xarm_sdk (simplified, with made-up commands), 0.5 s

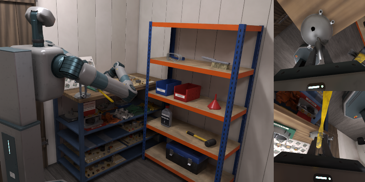R 609 29 960, -16 69 -71, -97 -23 0, 21. L 529 112 887, 0 0 -100, 75 -66 0, 26. Base. Camera -822 -1152 1470, 84 47 -28, 50 -86 4
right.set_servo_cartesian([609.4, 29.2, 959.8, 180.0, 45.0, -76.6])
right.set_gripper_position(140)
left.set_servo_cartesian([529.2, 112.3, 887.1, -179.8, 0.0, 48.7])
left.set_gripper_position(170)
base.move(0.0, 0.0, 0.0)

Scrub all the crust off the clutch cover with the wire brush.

right.set_gripper_position(2)
left.set_servo_cartesian([542.7, 102.3, 887.2, -179.8, -0.1, 62.3])
left.set_gripper_position(1)
